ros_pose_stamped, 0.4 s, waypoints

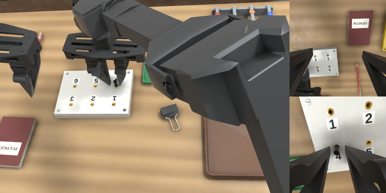R 416 -124 33, 1 -1 -100, -2 100 -1, 20. L 284 -11 170, 0 0 -100, 2 100 0, 66. Camera -2 -323 592, 55 19 -81, 18 -98 -11
right_pose: {position: {x: 0.4155, y: -0.1236, z: 0.0333}, orientation: {x: -0.008, y: 1.000, z: -0.005, w: 0.007}}
right_gripper: {position: 0.0198}
left_pose: {position: {x: 0.2838, y: -0.0110, z: 0.1699}, orientation: {x: -0.012, y: -1.000, z: 0.001, w: 0.002}}
left_gripper: {position: 0.0660}

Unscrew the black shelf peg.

right_pose: {position: {x: 0.4131, y: -0.1262, z: 0.0333}, orientation: {x: 0.420, y: 0.908, z: -0.010, w: 0.005}}
right_gripper: {position: 0.0195}
left_pose: {position: {x: 0.2838, y: -0.0112, z: 0.1697}, orientation: {x: -0.012, y: -1.000, z: 0.000, w: 0.002}}
